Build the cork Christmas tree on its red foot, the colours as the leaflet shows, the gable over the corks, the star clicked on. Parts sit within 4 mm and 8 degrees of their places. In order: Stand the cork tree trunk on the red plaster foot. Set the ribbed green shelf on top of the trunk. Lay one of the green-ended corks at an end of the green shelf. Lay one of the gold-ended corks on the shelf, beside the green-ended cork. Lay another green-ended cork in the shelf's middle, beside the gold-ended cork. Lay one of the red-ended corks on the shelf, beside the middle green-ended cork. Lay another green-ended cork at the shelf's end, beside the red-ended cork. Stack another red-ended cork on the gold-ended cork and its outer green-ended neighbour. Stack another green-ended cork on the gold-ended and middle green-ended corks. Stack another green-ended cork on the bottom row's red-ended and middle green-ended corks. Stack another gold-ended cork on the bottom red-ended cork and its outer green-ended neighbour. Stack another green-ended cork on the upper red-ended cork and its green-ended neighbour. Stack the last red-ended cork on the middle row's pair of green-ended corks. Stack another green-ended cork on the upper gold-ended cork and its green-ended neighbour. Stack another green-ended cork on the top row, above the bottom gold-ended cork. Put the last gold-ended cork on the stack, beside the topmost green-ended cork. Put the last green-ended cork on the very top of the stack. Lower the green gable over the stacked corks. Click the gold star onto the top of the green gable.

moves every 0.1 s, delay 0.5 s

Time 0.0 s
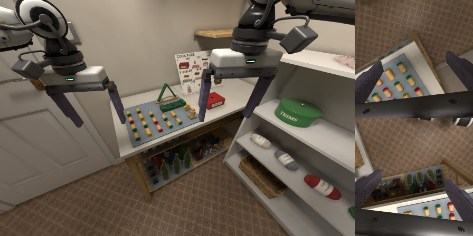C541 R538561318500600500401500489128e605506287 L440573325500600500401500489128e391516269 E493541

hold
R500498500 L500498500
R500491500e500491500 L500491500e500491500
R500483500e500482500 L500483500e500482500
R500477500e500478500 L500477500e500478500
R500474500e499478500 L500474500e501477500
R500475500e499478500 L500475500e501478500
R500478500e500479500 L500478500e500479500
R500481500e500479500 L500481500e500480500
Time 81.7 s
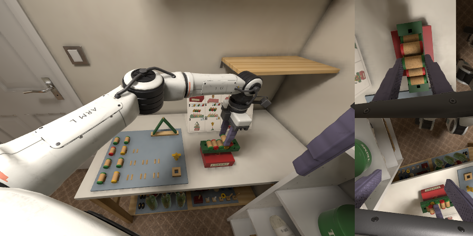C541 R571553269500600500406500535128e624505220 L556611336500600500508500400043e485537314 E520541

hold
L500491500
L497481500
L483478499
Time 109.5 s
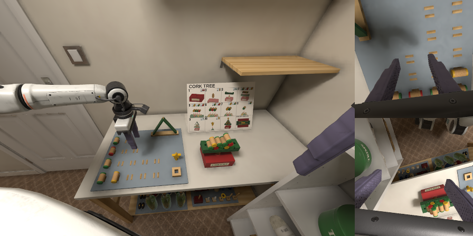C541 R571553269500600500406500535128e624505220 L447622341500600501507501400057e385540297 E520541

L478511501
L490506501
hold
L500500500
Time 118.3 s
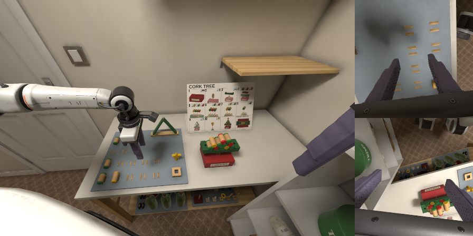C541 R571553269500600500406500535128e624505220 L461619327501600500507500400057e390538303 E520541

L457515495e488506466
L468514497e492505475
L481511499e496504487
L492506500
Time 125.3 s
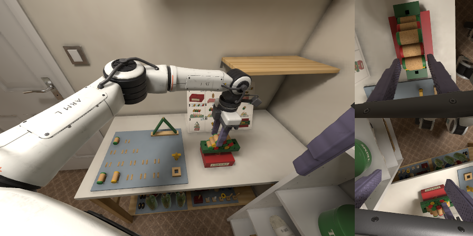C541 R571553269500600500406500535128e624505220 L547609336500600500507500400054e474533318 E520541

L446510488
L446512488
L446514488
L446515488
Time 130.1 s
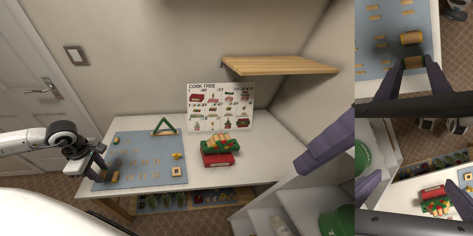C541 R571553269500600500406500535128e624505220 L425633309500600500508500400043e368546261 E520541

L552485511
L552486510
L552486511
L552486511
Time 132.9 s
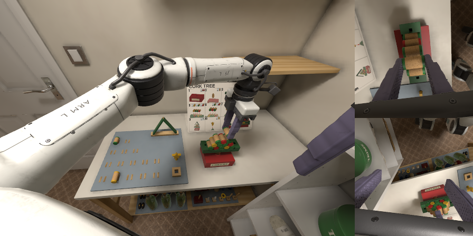C541 R571553269500600500406500535128e624505220 L556599336500600500508500400043e485530312 E520541

hold
L500500500
hold
hold
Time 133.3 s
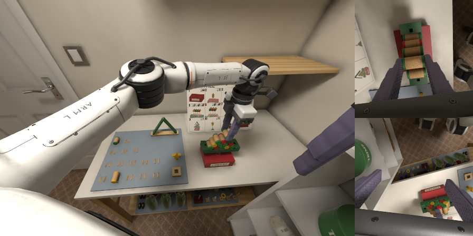C541 R571553269500600500406500535128e624505220 L556603336500600500508500400043e485532313 E520541

L500490500
L497481499
L481480496
L464485492500500500503
L453495490e446485519
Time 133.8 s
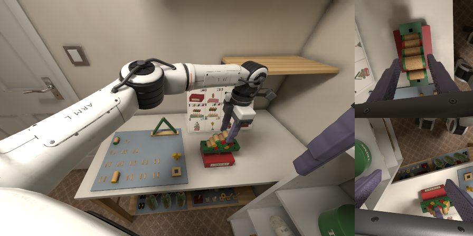C541 R571553269500600500406500535128e624505220 L556603337500600500507500400054e485533313 E520541

L449505488
L448512487
L448515488
L448516488
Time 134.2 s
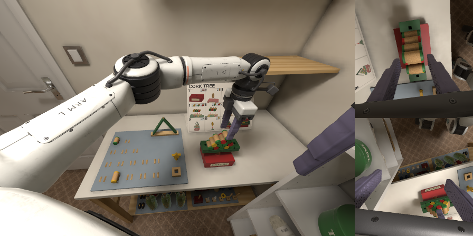C541 R571553269500600500406500535128e624505220 L553597336500600500507500400054e481529315 E520541

L448516488
L448516488
L449517488
L449517488
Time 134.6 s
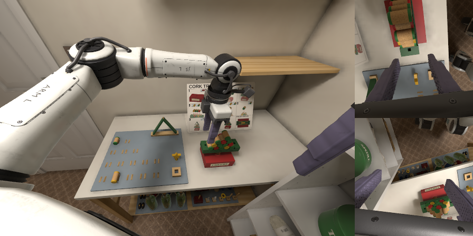C541 R571553269500600500406500535128e624505220 L532598331501600501507501400057e457525322 E520541

L449516488
L449516488e452506483
L450516488
L450516488
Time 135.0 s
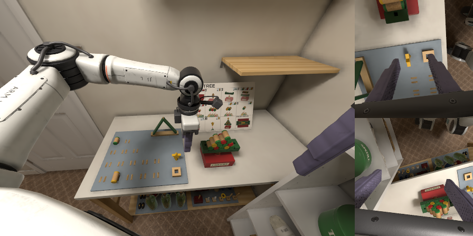C541 R571553269500600500406500535128e624505220 L509605326501600501507501400057e435527323 E520541

L449516488
L449516488
L450516488
L450516488
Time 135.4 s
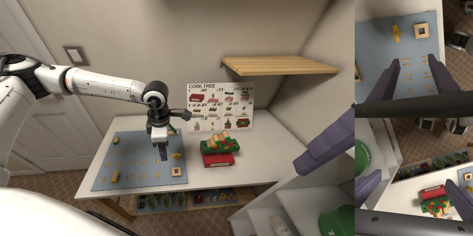C541 R571553269500600500406500535128e624505220 L487612321501600501507500400057e413531317 E520541

L450517488
L453518489
L458517491
L468515493
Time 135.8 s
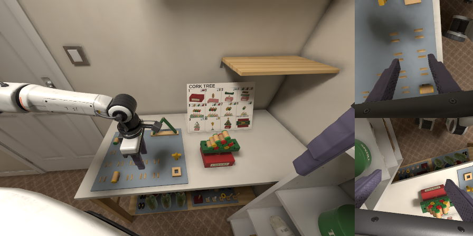C541 R571553269500600500406500535128e624505220 L465619316501600500507500400057e392537304 E520541

L480512495
L491507498
hold
hold
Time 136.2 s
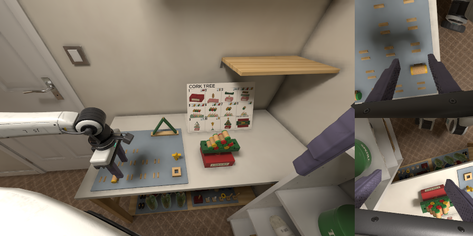C541 R571553269500600500406500535128e624505220 L444627311501600500507500400057e375543282 E520541

L500500500
L500502500
L499511500500499500500
L499520501
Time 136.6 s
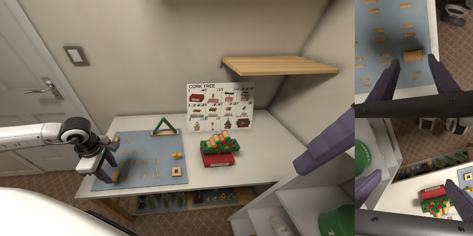C541 R571553269500600500406500535128e624505220 L434632308500600500507500400057e371545272 E520541

L499523501
L500521500
L500512500
L500504500
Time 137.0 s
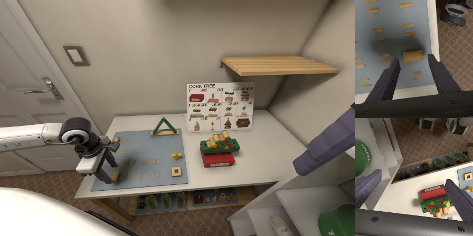C541 R571553269500600500406500535128e624505220 L433634308500600500507500400057e371545272 E520541

hold
L500500500500500500474
hold
hold
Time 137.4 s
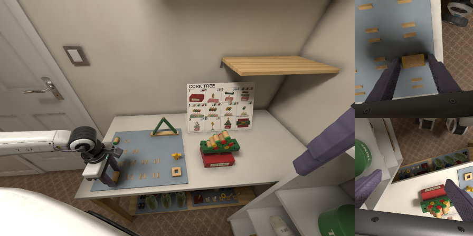C541 R571553269500600500406500535128e624505220 L433642308500600500508500400057e373545276 E520541

hold
hold
hold
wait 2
L502489501
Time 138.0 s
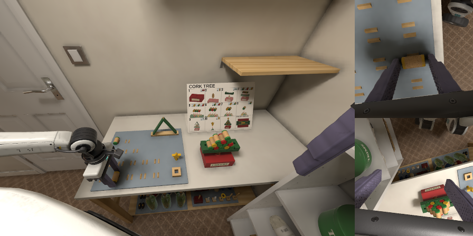C541 R571553269500600500406500535128e624505220 L433642309500600500508500400043e373545276 E520541

L507479502
L520472504
L534470508
L544473510
Re500500500 L549477511e532487552
L551480512e539485551
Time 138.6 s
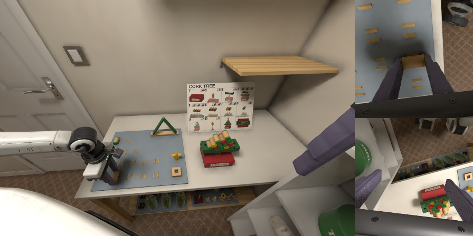C541 R571553269500600500406500535128e624505220 L434641309500600500508500400043e372545275 E520541

L551482513e543484546
L552484512
L553484513
L553484512
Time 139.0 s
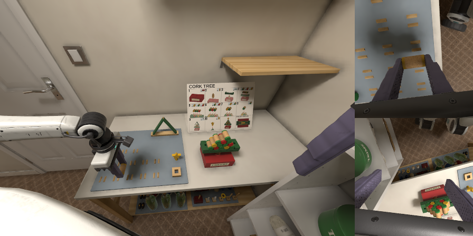C541 R571553269500600500406500535128e624505220 L447628312500600500508500400043e378543287 E520541

L553484512
L552484513
L552484513e549488515
L553484512
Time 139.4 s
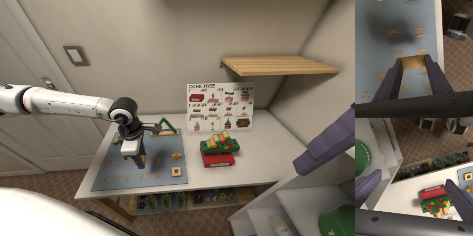C541 R571553269500600500406500535128e624505220 L472620318499600500508500400043e403535312 E520541

L553484512
L552484513
L552484513
L552485513
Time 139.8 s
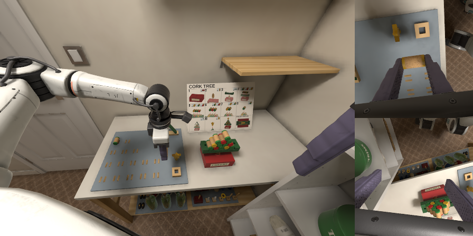C541 R571553269500600500406500535128e624505220 L492613323499600500508500400043e419532320 E520541

L552486512
L551487513
L547489512
L535495509
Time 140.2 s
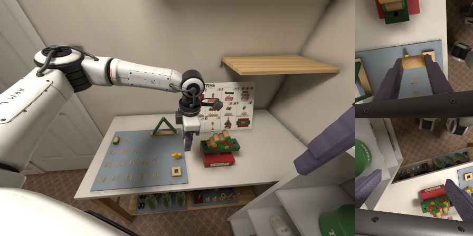C541 R571553269500600500406500535128e624505220 L518605329499600499508499400043e447528323 E520541

L523501507
L511502504
L503501502
hold
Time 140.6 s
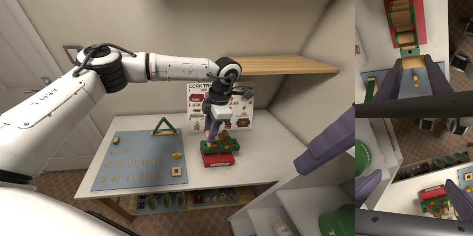C541 R571553269500600500406500535128e624505220 L541598334499600499508499400043e470528319 E520541

hold
L500505501
L500510501
L500512500
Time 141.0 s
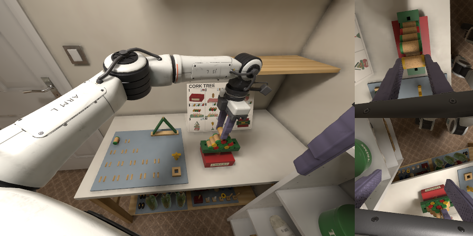C541 R571553269500600500406500535128e624505220 L550598336500600500508500400043e477529316 E520541

L500510500500501500511
L499506500
hold
L500500500
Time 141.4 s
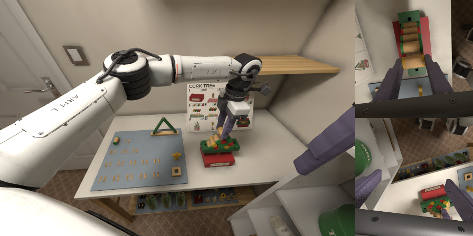C541 R571553269500600500406500535128e624505220 L550600336500600500508500400043e477530317 E520541

hold
hold
hold
hold
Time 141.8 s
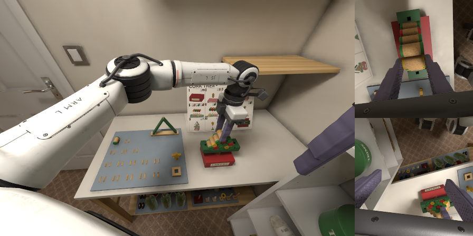C541 R571553269500600500406500535128e624505220 L550603336500600500507500400043e477532317 E520541

L500490500
L497480501
L482479503
L464485506500500500503
L453494508
L449504509
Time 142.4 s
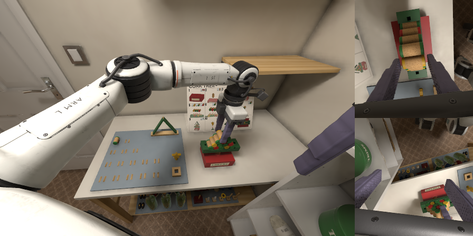C541 R571553269500600500406500535128e624505220 L550603336500600500507500400054e477532317 E520541

L448511509e449499508
L448513509
L448514508
L449515508
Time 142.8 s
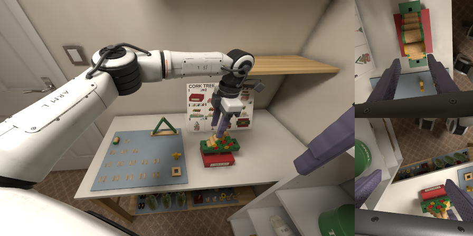C541 R571553269500600500406500535128e624505220 L542595338500600501507501400054e469527319 E520541

L449515509
L449515509
L449515509
L449514509
